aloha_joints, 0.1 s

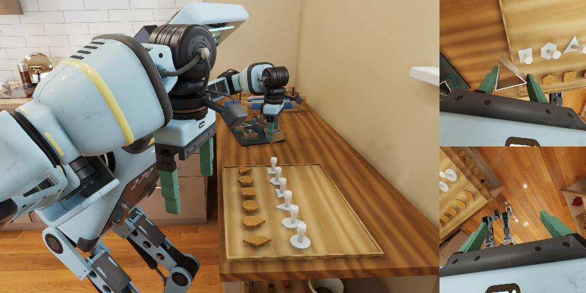R joints 159 57 -87 118 125 -109 67, 378 -261 296, 0 0 -100, 0 -100 0, 110. L joints 126 85 -76 128 -80 103 43, 373 393 140, 1 0 -100, -3 -100 0, 57. Torso joints 311. Base. Camera 583 -637 549, -35 85 -40, 93 37 -2
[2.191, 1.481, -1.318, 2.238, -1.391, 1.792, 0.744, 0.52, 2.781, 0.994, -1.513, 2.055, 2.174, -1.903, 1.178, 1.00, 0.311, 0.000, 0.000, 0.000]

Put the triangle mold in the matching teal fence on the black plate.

[2.174, 1.652, -1.296, 2.250, -1.382, 1.803, 0.605, 0.45, 2.781, 0.993, -1.513, 2.054, 2.173, -1.904, 1.177, 1.00, 0.311, 0.000, 0.000, 0.000]
